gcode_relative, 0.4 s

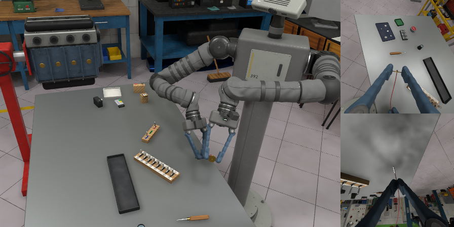R 511 -192 41, 54 41 -73, -66 75 -7, 0. L 657 -126 179, 60 -6 -79, 15 -97 19, 27. Camera 1464 -39 878, -80 -25 -55, -33 94 4

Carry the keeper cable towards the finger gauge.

T1 G91 G1 X-3.5 Y-11.6 Z16.8 A-3.6 B0.8 C2.9 S0.0
T2 G91 G1 X-5.6 Y2.4 Z11.4 A-1.8 B1.3 C3.6 S20.7
